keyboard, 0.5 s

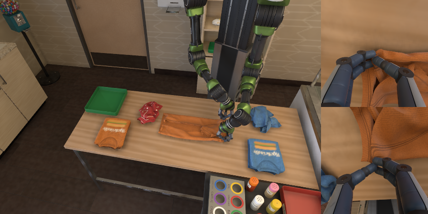R 367 1120 931, 3 100 -1, -97 3 25, 0, tips 0 -3 140, 12 5 143, -12 6 144. L 342 1173 795, 2 100 0, -98 2 18, 0, tips 0 4 140, 12 -6 143, -12 -6 143. Base. Camera 1190, -4 73 68, 100 6 0

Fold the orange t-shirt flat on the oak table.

R> r1 L> a2 r15 s3 thumb 0 -1 0 index 0 3 -1 middle 0 1 0
